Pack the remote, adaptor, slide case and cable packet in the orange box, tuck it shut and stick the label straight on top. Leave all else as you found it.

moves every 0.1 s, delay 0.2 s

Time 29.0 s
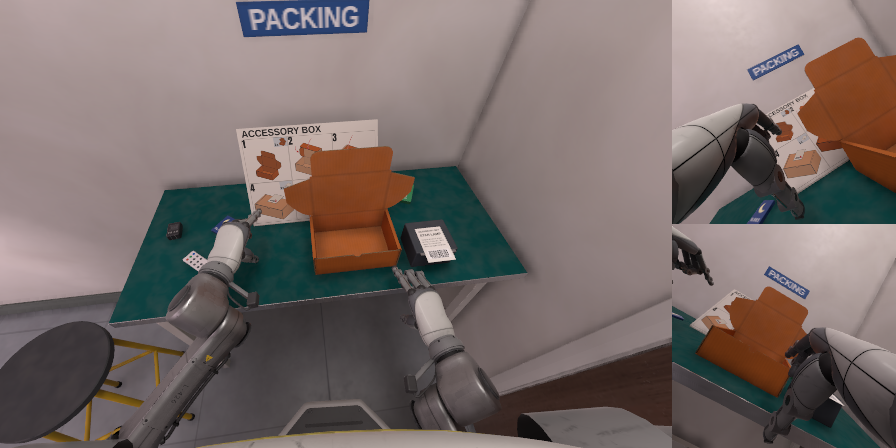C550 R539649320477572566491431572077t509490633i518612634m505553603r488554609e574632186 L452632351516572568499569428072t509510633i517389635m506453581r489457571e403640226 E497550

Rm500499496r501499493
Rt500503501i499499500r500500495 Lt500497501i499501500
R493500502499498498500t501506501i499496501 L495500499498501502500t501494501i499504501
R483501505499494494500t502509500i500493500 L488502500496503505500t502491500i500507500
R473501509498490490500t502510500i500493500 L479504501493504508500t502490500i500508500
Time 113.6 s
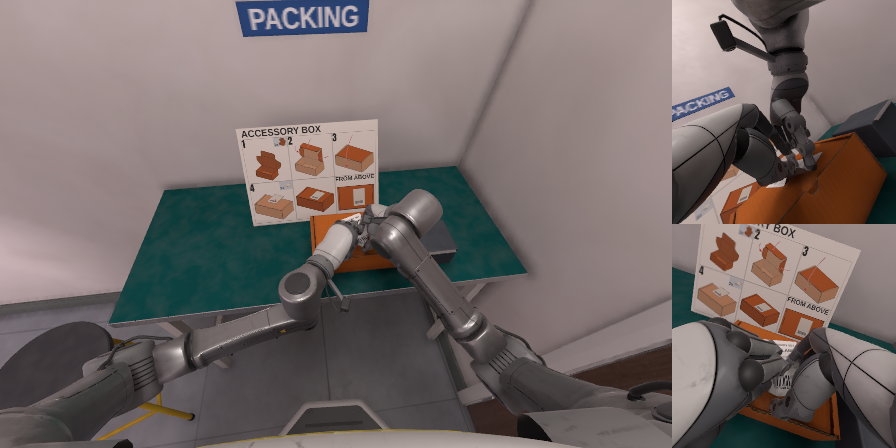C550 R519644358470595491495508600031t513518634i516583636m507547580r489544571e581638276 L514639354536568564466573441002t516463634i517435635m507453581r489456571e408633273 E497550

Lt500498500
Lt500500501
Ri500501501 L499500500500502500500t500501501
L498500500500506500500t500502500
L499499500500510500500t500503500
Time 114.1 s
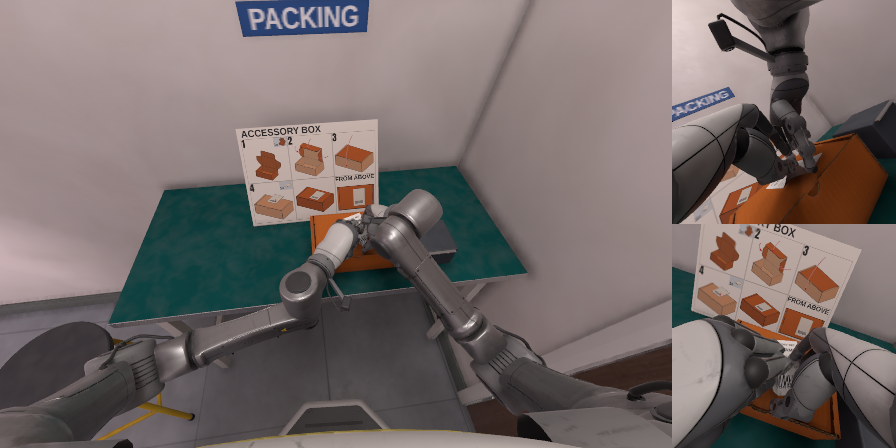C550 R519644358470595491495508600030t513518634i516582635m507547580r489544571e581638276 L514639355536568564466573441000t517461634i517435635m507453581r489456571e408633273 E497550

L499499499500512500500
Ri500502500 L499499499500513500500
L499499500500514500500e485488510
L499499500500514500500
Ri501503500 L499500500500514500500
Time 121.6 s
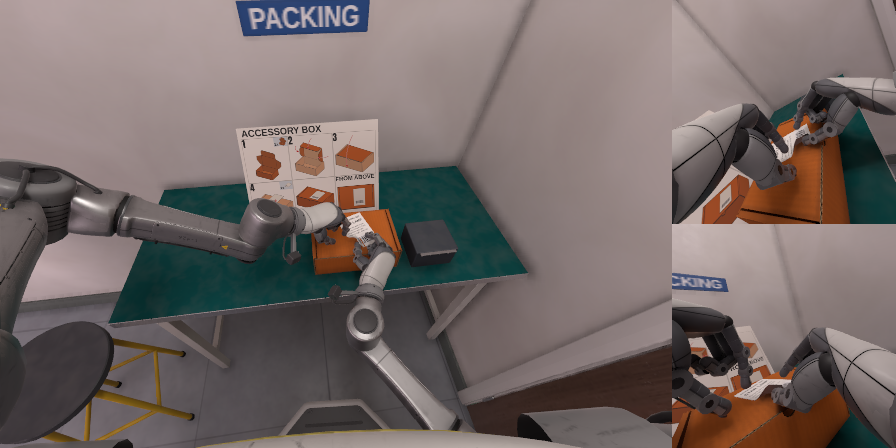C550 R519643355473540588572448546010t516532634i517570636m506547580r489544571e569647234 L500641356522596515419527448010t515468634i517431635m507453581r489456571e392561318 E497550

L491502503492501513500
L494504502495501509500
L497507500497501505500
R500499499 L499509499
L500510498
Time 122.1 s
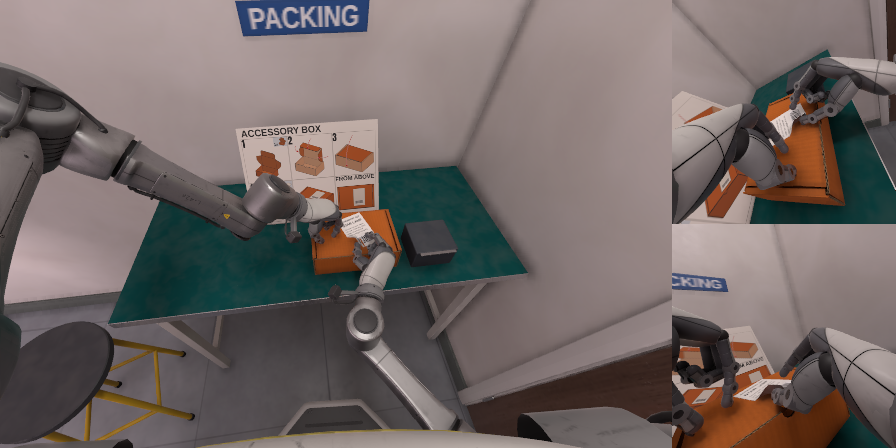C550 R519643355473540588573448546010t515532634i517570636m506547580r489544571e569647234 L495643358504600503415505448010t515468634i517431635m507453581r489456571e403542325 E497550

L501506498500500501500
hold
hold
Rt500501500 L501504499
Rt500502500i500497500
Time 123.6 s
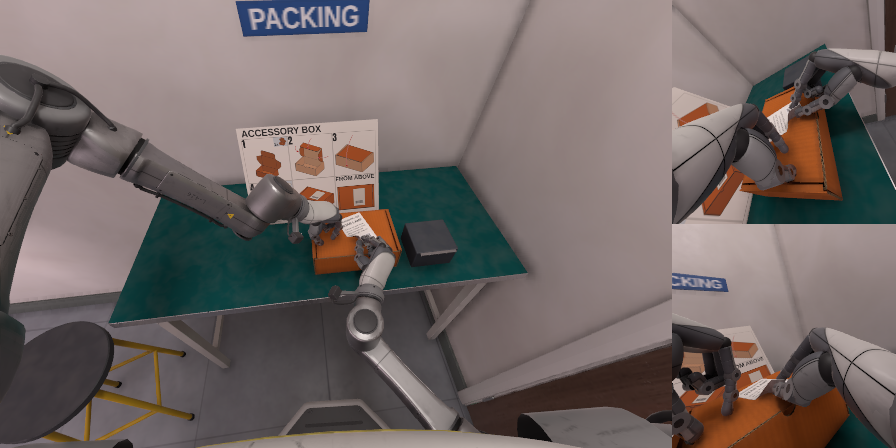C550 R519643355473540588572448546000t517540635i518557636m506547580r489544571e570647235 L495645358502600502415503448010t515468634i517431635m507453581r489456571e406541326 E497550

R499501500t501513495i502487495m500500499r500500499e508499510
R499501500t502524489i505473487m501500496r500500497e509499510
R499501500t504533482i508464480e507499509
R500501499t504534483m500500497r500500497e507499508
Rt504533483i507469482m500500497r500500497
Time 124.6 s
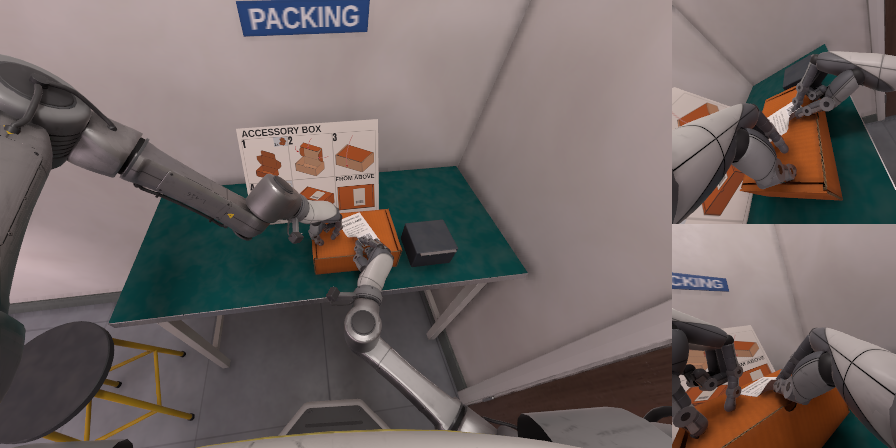C550 R518644355473540588572448546000t517544634i518554635m507547572r489544564e576647240 L495645358502600502415503448010t515468634i517431635m507453581r489456571e406541326 E497550

Rt504533483m500500497r500501497
Rt504533483m500501498
Rt504533483m500501498r500501499
R502498501499499499500t504533483m500501499 Lt500502500
R503496502498499498500t504533483
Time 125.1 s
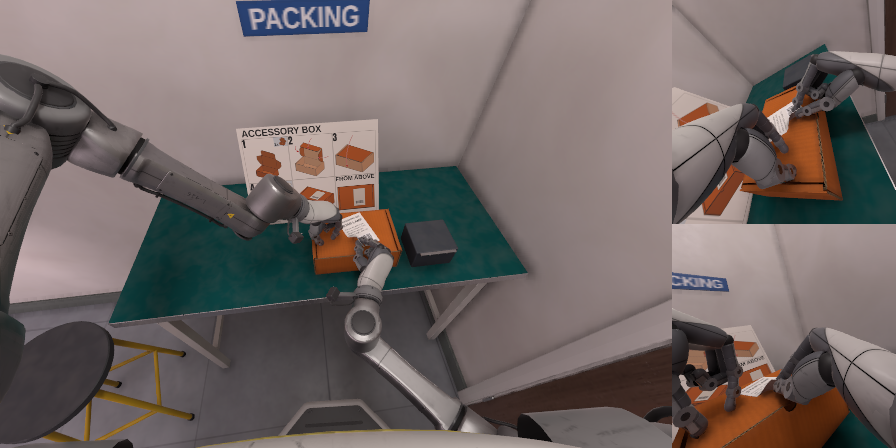C550 R518644355473540588572448546000t517544634i518554635m507548568r489546560e576647240 L495645358502600502415503448010t515468634i517431635m507453581r489456571e406541326 E497550

R504494504498499497500t504533483r500501500
R504493504498499497500t504533483
R504492504497499497500t504533483i506470483
R503491504497499497500t504533483
R503490504496499496500t504534483
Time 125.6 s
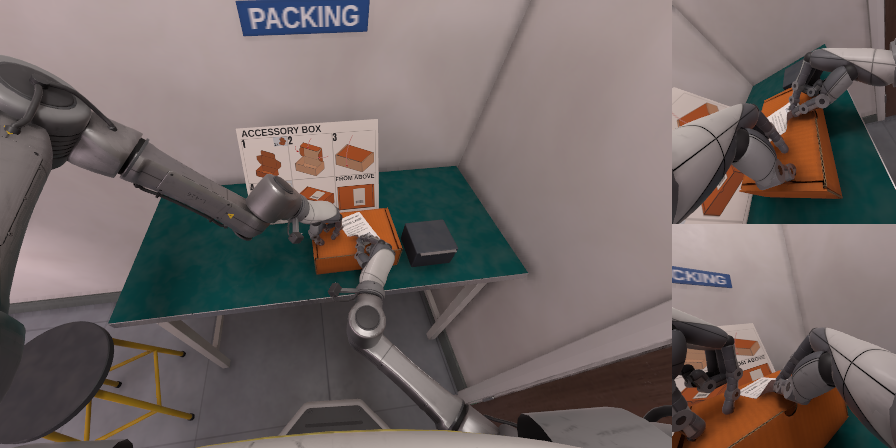C550 R519643356473544586570448549000t517543634i518554635m507549568r489547560e576647241 L495645358502600502415503448009t516467634i517431635m507453581r489456571e406541326 E497550

R503489505496498495500t504534483 Lt500499500i500503499
R503488506495498494500t504534483 Lt500495499i501507498m500500497r500500498
R502489506495498493500t504534483 Lt501490497i502512497r500500497
R502489505495498494500t504534483 Lt501491497m500500496r500500497
R502490505496498495500t504534483 Lt500495499m500500497r500500497
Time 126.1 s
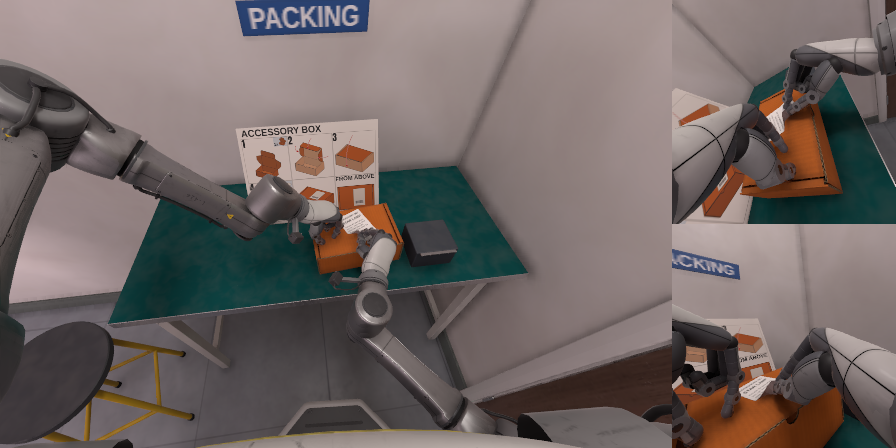C550 R519640359474554580564447556000t517543634i518553635m507549568r489547560e575647242 L495645358503600503415504448006t516464633i517432634m507453579r489456570e405542325 E497550

Rt504534483 Lt498509503i498490503m500500502r500500503
R501495501500499498500t504534483 Li497487504m500500502
Rt504534483 Lt498510502i497485504m500500502
Rt504534483 Lt498509502i497483505m500500502
Rt504534483 Lt499507501i497482504
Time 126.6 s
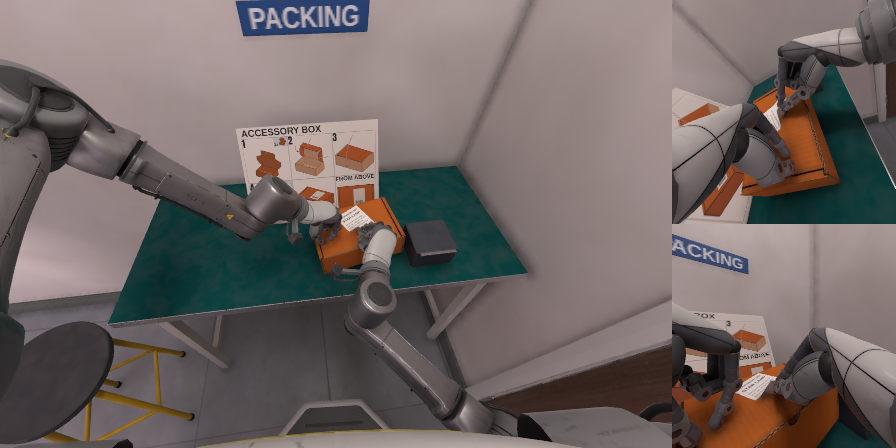C550 R519638361476559577559446560000t517543634i518553635m507549568r489547560e574647245 L495645358503600502415504448001t516463633i518440633m507453578r489456571e405542326 E497550

Rt504534482 Li497481505
Rt504534483 Lt500501500i497480504
R501497498500501501500t504534482 Li497479504
R502498496500503501500t504534483e499500501 Li496477503
R502500494500504502500t504534483e499500502 Li496477503
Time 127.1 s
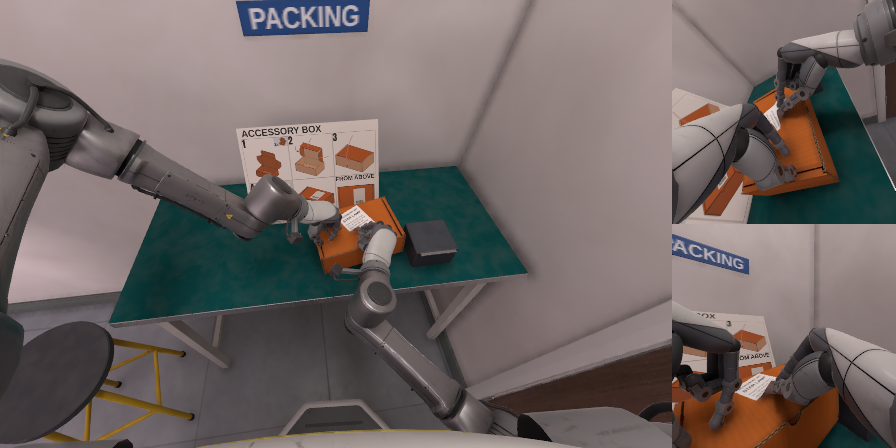C550 R519638361476559577559446560000t517543634i518554635m507549568r489547560e574647246 L495644358503600502415504448007t515468634i517436634m507453580r489456572e405542326 E497550

R502501493499505503500t504533483e499500503 Li496477503
R501504493499506503500t504531484i507468482e498500503 Li499496500
R501504494499506503500t503528486i506471484e498500503 Lt499506501i500498500
R501504494499505503500t504531484i507468482e499500503 Lt499507502i500501500
R501505495499503503500t504532484e502500504 Li500503500
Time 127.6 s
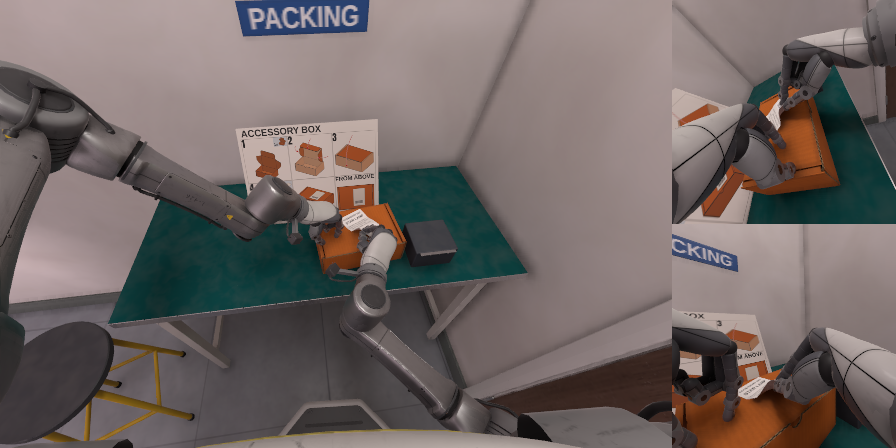C550 R520639359481559579567449554000t518544634i518554635m507549568r489547560e574647247 L495645358503600503415504448012t516465633i515420637m507453580r489456572e405542325 E497550

R501505495499502503500t504532484e504499504 Lt499507502i500505499
Rt504532484e502499503 Lt498508502i500507499
R500501498499501501500t504532484i507469482 Li501508498
Rt504532483 Lt499508501i501509499
Rt504532483 Lt499509501i501508499
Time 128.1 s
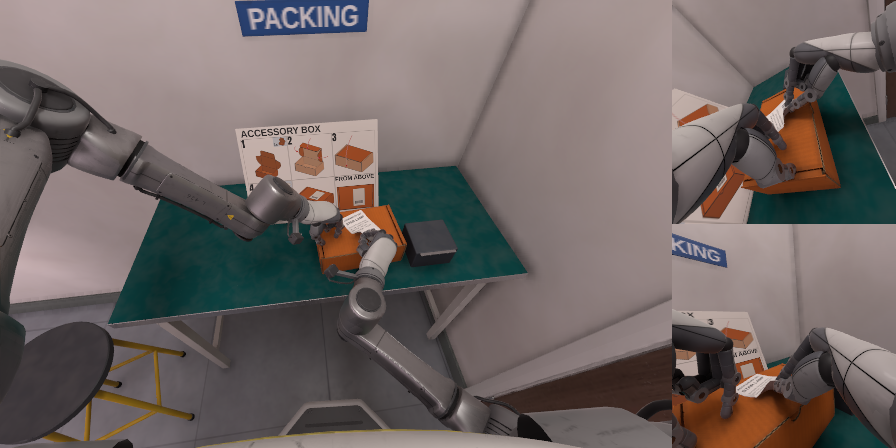C550 R520641358481558579571452552000t517544634i518554635m507549568r489547560e574646248 L495645358503600502415504448011t516466634i515424636m507453580r489456572e405542326 E497550

R500501498t504532483 Lt498510501i500506499
Rt504532483 Lt499506501i501505499
Rt504532483 L498499498t500499501i501506500
Rt504532483 L499493499500500499500t500498501
Rt503531484i506471483 L503491503500501496500t500497500i500505500
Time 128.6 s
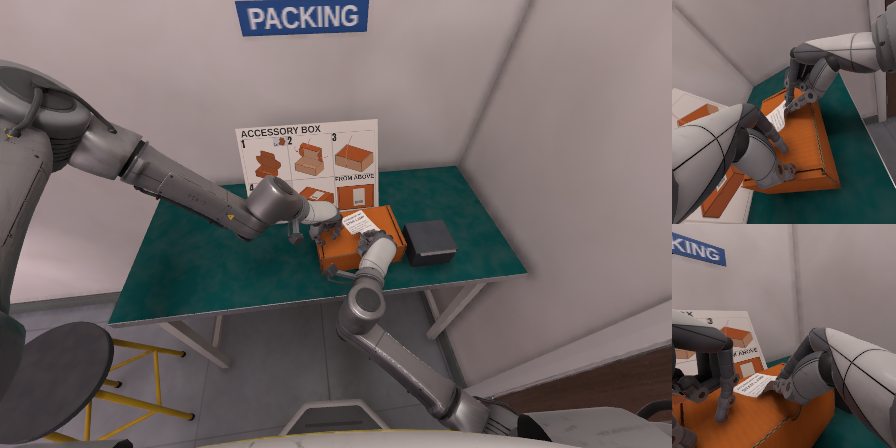C550 R520641357481559579571453552000t517544634i518554635m507549568r489547560e574647248 L495645358503600502415503448006t516465634i517432635m507453580r489456572e405542326 E497550

Rt502523490i504478489m500500499r500500499 L506492507501501493500t501495500i501506500
Rt501515494i502486494 L509496511501502490500t501495500i501506500
Rt501514494i502487494 L511498514502502487500t501496500i501506500
Rt501515494 L511499514502502486500t501495500i501506500
Rt501515494 L509499513502502488500t501495500
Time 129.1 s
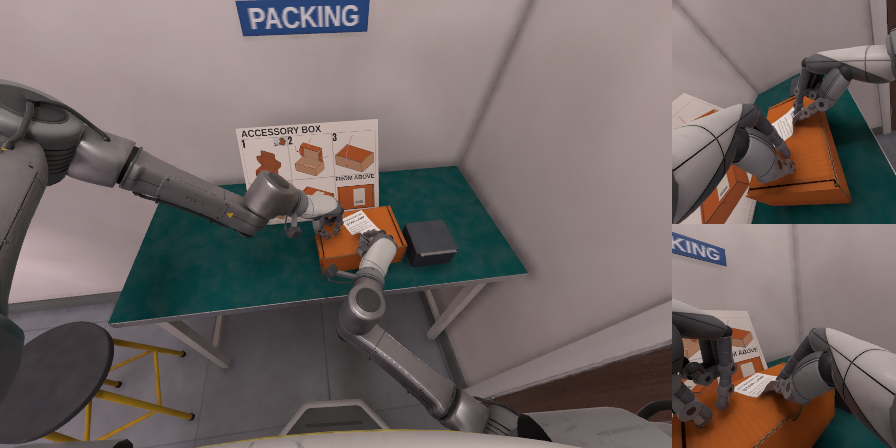C550 R520641357481559579571453552000t517543634i518554635m507549567r489547560e574647247 L499642362516599503415515450000t517460635i518441636m507453580r489456572e399551323 E497550

Rt501515495m500500501 L506501509501501491500t501495500
Rt501515495r500500501 L504505504t501489496i501512496m500500499r500500499
Rt501515495 L503507500t502481493i503520492m500500496r500500497
Rt501515494 L502507499501500499500t501492497i502510497
Rt501515494 L501506499t501497499i501504499m500500497r500500497
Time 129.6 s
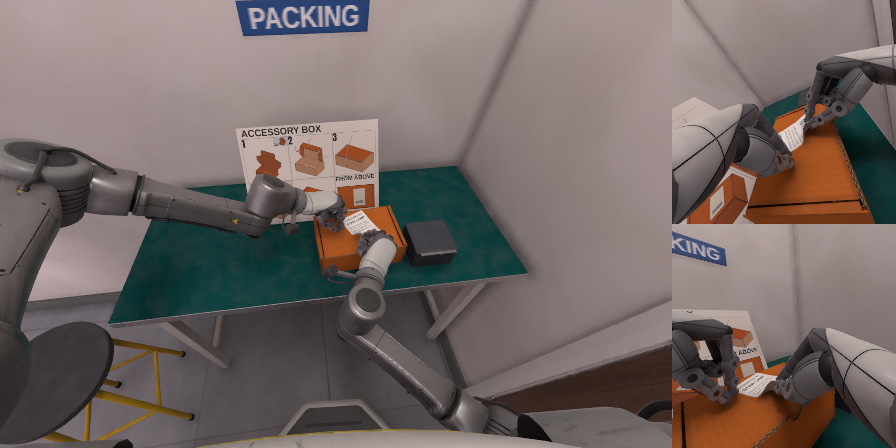C550 R521641357481559579571453552000t517543634i518554635m507549568r489547560e574647247 L502644366528596504416526452000t517456634i518445636m507453578r489456570e396564320 E497550

Rt501515494 L500506499i501503499m500500497r500500497
R500497500498499498500t501515495 L500507499m500500497r500500497
R500494501496498496500t501515495 Lt502489495i502514494m500500499r500499498
R499492502494498495500t501515494e500499512 Lt505477489i505526487m500500499r500499498
R499492503494498494500t501515494e502498517 Lt504483492i504519491m500500498r500499498
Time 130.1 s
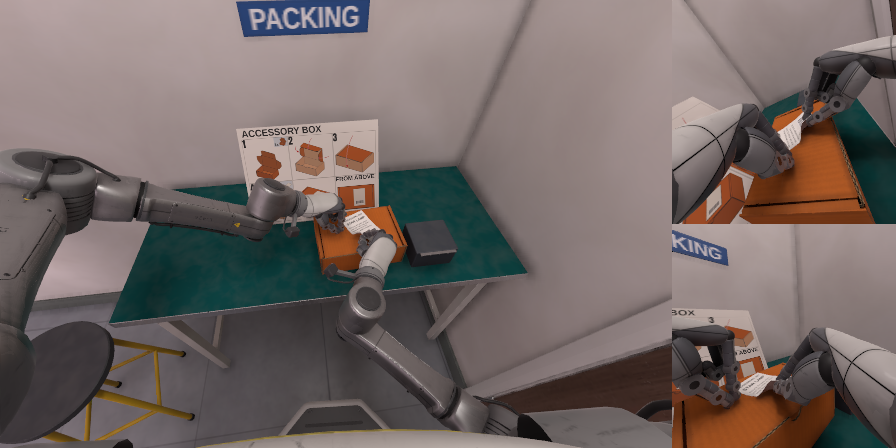C550 R520641358482560578570452554000t517543634i518555635m507549568r489547560e574647248 L502645367529596505417528452000t518455634i519443636m507453574r489456566e396566320 E497550

R499491503494498493500t501515494e503497520 Lt505475487i506526486m500500497r500499497
R499491502493498493500t501515494e502497520 L501505500t503484492i504519491m500500497r500499497
R499491502493498493500t501515494e500497519 Lt502493496i503510496m500500497r500499497
R499491502493497494500t501518493i503483493 Lt500502500i501501500m500500497r500499497
R499492502493497494500t502522491i504480491 Lt500502500i501500500m500499498r500499499
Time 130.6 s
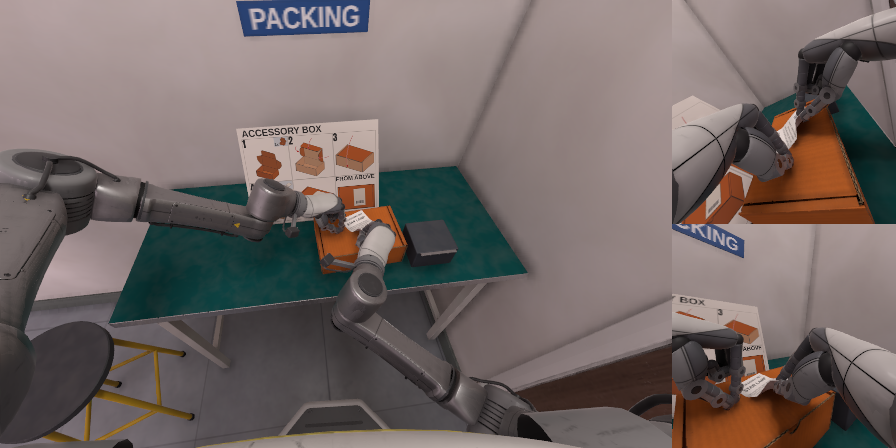C550 R520637359487570570562451561000t517543634i518555635m507549568r489547560e575645256 L502645367529596504417527452000t518454632i518444635m507453570r489454562e396567320 E497550

R499491502494496493500t502525489i504476489 Lt500499499i500504499m500499501r500501502
R499491503494496493500t503529487i505473486 Lt503487494i503517492m500500503r500501503
R499490503493496493500t504532484i506471483 Lt505475487i506529484
R499490502493496493500t504534483i506469482 Lt506474486i504530482m500500499r500499500
R498490502494496493500t504534483 Lt505476488i501527484m500500497r500499497
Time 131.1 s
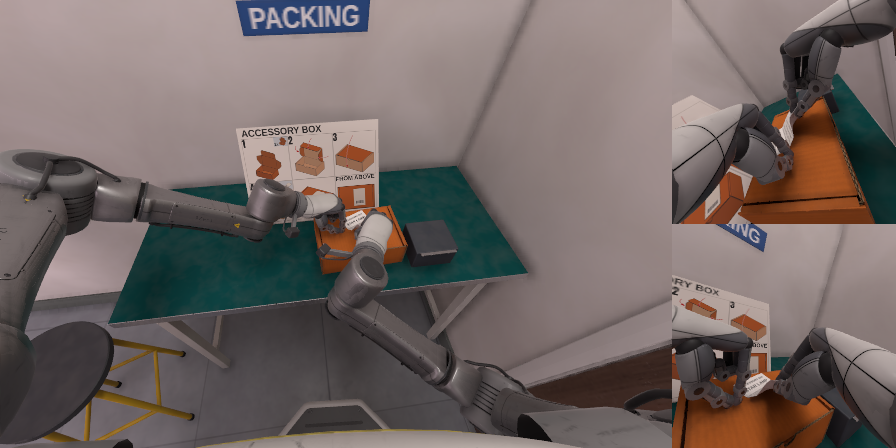C550 R519634360492580559551452571000t517543634i518553635m507549568r489547560e573644264 L502646367529596504417527452000t518453630i524446635m507452571r489455563e396567319 E497550

R499491501494497494500t504534483i506470483 Lt498510504i499495502m500501503r500501503
R498493502495497494500t503528487i505475487m500500499r500500499 Li500498501m499501511r500503510
R499495502497498496500t502520492i503482492 Lt498506504
Rt501515494i502487494 Lt499506503i500503500
Rt501515494 Lt499505503r500500501
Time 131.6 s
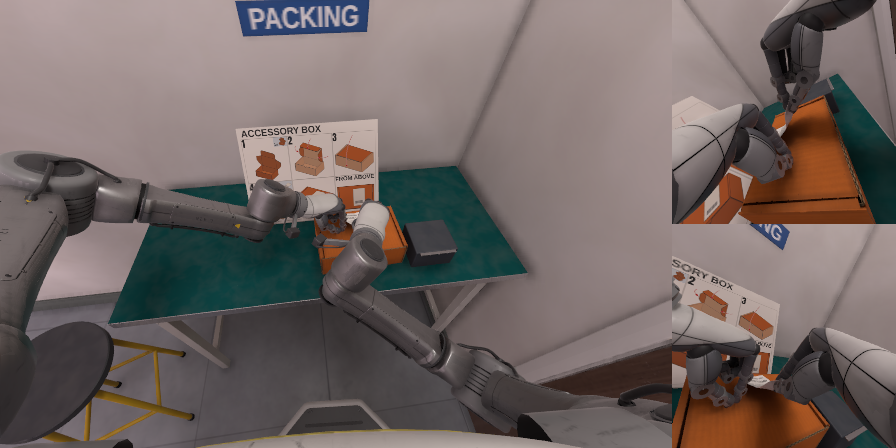C550 R518631362498585552542454578000t517544634i518554635m507549567r489547560e571642270 L503645367529596505417528452000t518453631i518441636m507454577r489457568e396567319 E497550

Rt501515494 Lt499504502
Rt501515494 Li500504499
R499497502499499499500t501515494 L500505499t499503502
R498495503497497498500t501515494r500500501 L500506500
R497493505497497497500t501515494m500500501 Li501503499
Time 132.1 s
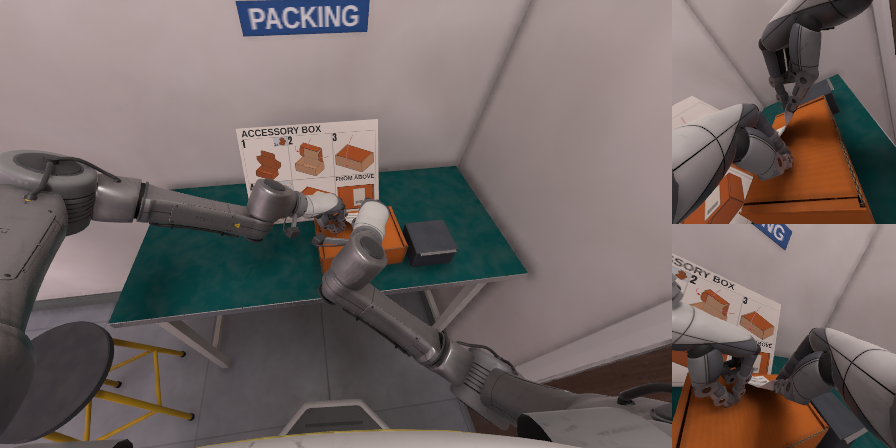C550 R518630362498586551542454578000t517544634i518555635m507549567r489547559e571642271 L503645367529596505417528452000t518453632i517441637m506453580r489457571e396567319 E497550

R498493505497497496500t501515494 Lt500500499i502512496
R498492505497497496500t501515494 Lt503488494i505525490m501500497r500500497
R498492505497496496500t501515494e499494516 Lt505477486i507535481
R497492504497497497500t501515495e499494515 L500506499t504480489i506530485m500500496r500500497
R498493504497497497500t501515495 Lt502489494i504521491m500500497r500500497
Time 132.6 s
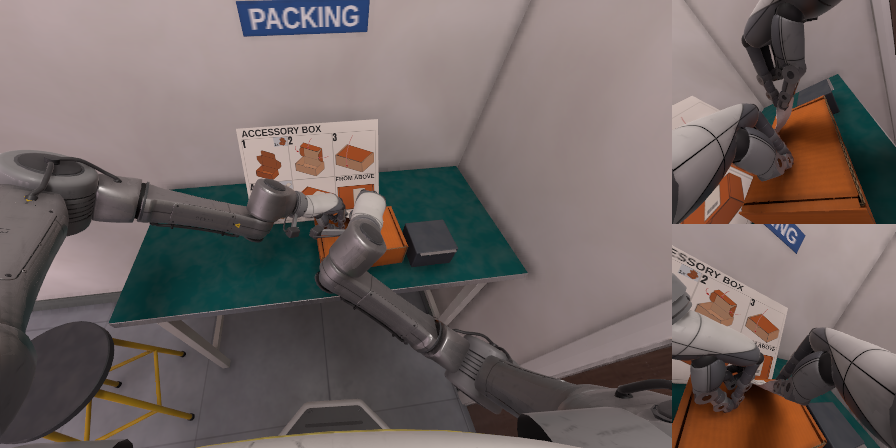C550 R516627364501589546533456583000t517544634i518555635m507549568r489547560e569640278 L502645367529596505417528452000t518452632i518443636m507453578r489457569e396567320 E497550

R498493504497497497500t501515494 Lt504483492i506527487m500500497r500500497
R498493504498497497500t501515494 Lt505475487i507534480m500500497r500500497
R498493503498497498500t501515494 Lm500500497r500499497
R499493503498497498500t501515494 Li507535481m500500497r500499497
R499493502498498498500t501515494 Lt505474488m500500497r500499497
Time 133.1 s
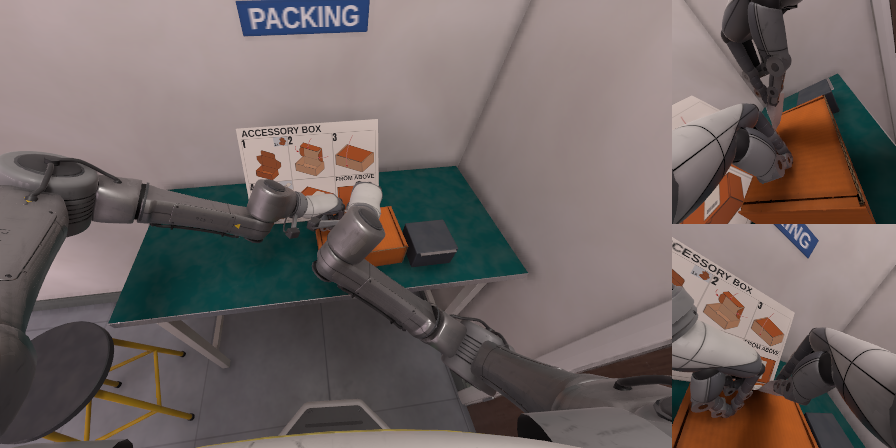C550 R515623366503591542527458587000t517544634i518555635m507549568r489547560e568637284 L503646367529596505417528452000t518452631i518444636m507453573r489456564e396567319 E497550

R500492502t501515494 Lm500500497
R499491502t501515494 Li507536480m500499497r500499498
R500492501500499500500t501515494
R500492500t501515494 Lt503474487m500499499r500498499
R501492500t501515494 Lt503474487
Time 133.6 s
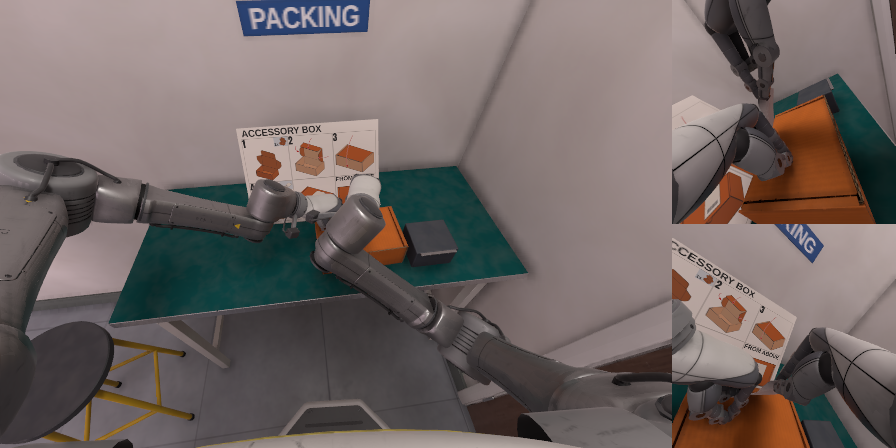C550 R514620368504591541524459588000t517544634i518555635m507549568r489547560e567635287 L503646367529596505417528452000t519451631i518443636m507452568r489455561e396567319 E497550

R501494500t501515494 Lt503474487
R501497500t501515495 Lt503474487
Rt501515495 Lt503474486
Rt501515494 Lt503474486
Rt501515494 Lt503474486
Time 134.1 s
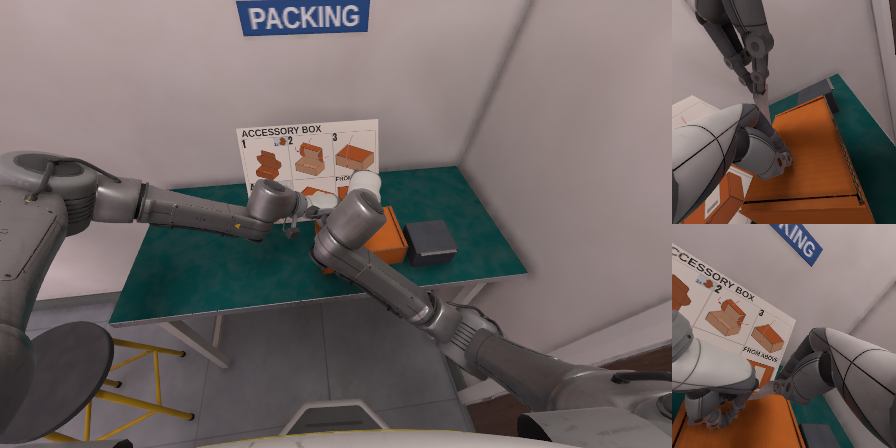C550 R514618368504591541523459588000t517544634i518555635m507549568r489547560e566635288 L502645367529596505417528452000t519451631i518442636m507452568r489453560e396567319 E497550

Rt501515494 Lt503474486
Rt501514494 L500502499t503474486
Rt501514494 L498496499t503474486
Rt501515494 L493492500501500499500t503474486
Rt501515495 L484490503505500496500t503474486
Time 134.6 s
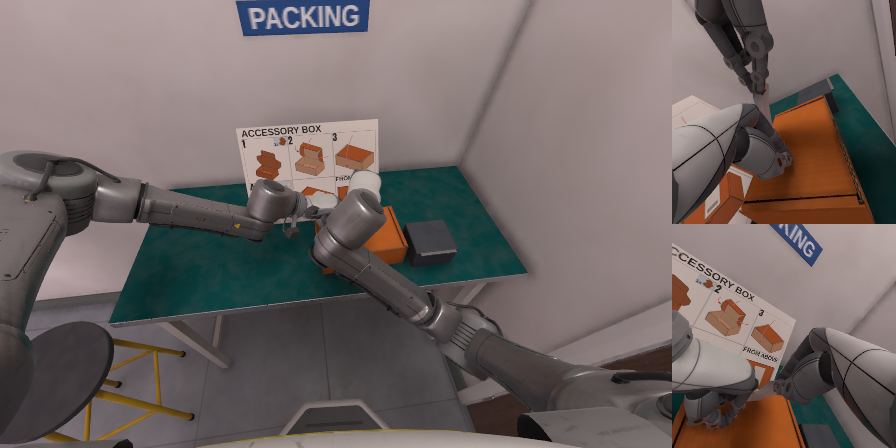C550 R514618368504591541523460588000t517543634i518554635m507549568r489547560e566635288 L502645366529596505417527452000t519451632i518443636m507452568r489453560e395566319 E497550

R500499497501501500500t501515495 L476492505508500494500t503474486
R500500495503505501500t501515495 L468495508510499491500t503474486
R501501493505508502500t501515494 L467497509511499491500t503474486
R503502491507511502500t501516494i503485494 L470499508510499492500t503474486
R504503490509514502500t501515494i503486494e495505491 L479498506508500494500t503474486
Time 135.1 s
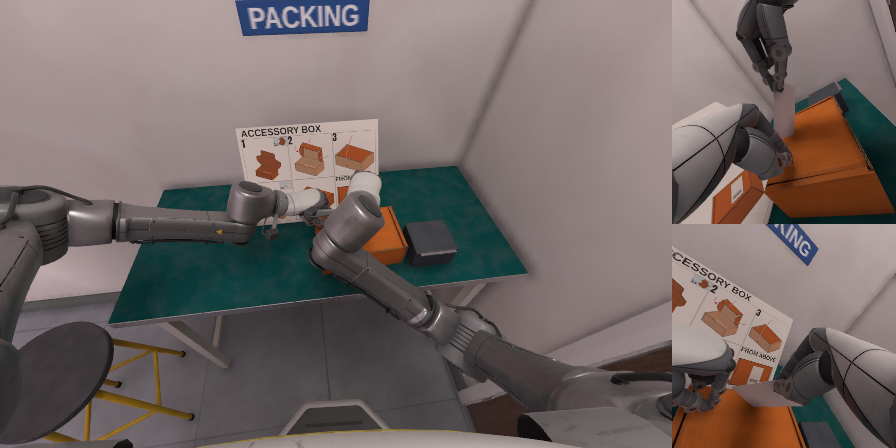C550 R514618367505590543528458586000t517543634i518555635m507549568r489547560e565635287 L492642370538591515420540455000t519451632i518443636m507452568r489453560e385574310 E497550

R504503489510515503500t501517493i503482492 L490499503t504480490i506532484m500499498r499499498
R503503490509513503500t501521491i501479490 L498500501502500498500t502488494i504523490m500499497
R503503492507510502500t502524489i503476487 Lt501496498i503514495r500499498
R503502494505507501500t502525489i505476488 Lt499505501i501504499m500499498r500499498
Rt501516494i503484493m500500499r500500499 Lt499504500m500501502r500501501
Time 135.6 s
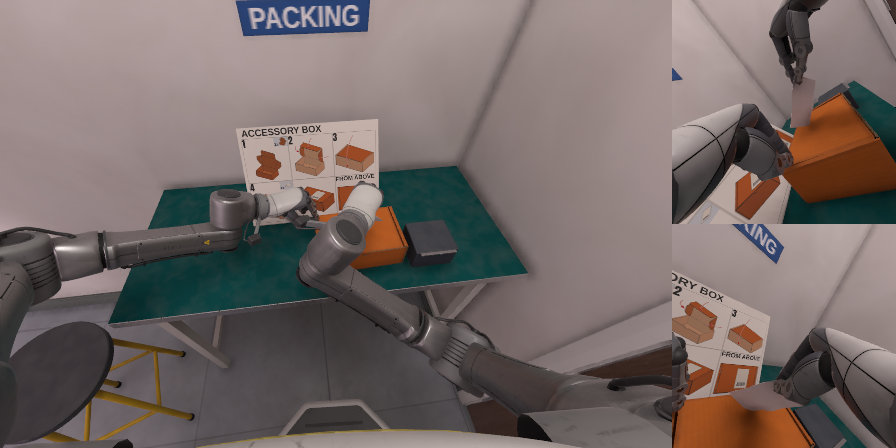C550 R516619363512583554548447570000t517544634i518554635m507549568r489547560e562638282 L485641373544587524423550460000t518452632i518443636m507451566r488453559e379587299 E497550

Rt501514495i503487495 Lm500501505r500502504
R501499499500501500500t501515495 Lm500502506r500502505
Rt501514495i502486494 Lm500501505r500501504
Rt501514495 Lr500501503
R501499499500499499500t501514495r500500501 Lt499507501i500498500m500501509r500502509
